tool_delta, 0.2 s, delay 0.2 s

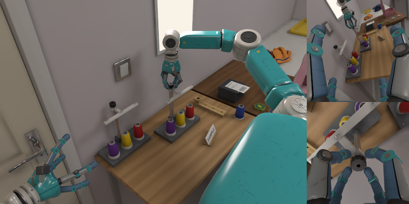R 50 584 959, -2 100 1, -77 -2 64, 36, tips 0 -25 123, 25 0 123, 0 25 123, -24 0 123. L -235 496 442, 57 11 82, 79 -33 -51, 126, tips 0 73 123, 73 0 123, 0 -73 123, -73 0 123. Base. Camera 821, -3 58 82, 100 5 0

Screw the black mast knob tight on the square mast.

R499500500500500502492t500504500i495500500m500496500r504500500 L500500500
